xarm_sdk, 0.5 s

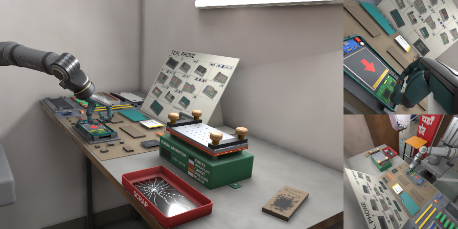R 441 -24 44, -1 0 -100, 100 -3 -1, 7, tips 15 24 90, 15 51 91, 5 37 58. Base. Camera 98 -946 353, 53 80 -26, 84 -54 4
arm.set_servo_cartesian([440.8, -23.5, 43.7, -179.3, 0.0, 88.1])
arm.set_gripper_position(73)
arm.move_thumb(14.7, 24.5, 90.1)
arm.move_index(15.0, 51.1, 91.3)
arm.move_middle(5.1, 36.9, 58.4)
base.move(0.0, 0.0, 0.0)

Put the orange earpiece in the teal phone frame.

arm.set_servo_cartesian([445.4, -43.1, 29.0, -179.8, 0.2, 87.7])
arm.set_gripper_position(58)
arm.move_thumb(14.8, 24.6, 90.1)
arm.move_index(15.0, 50.0, 90.6)
arm.move_middle(5.0, 36.8, 58.8)
base.move(0.0, -0.2, 0.0)
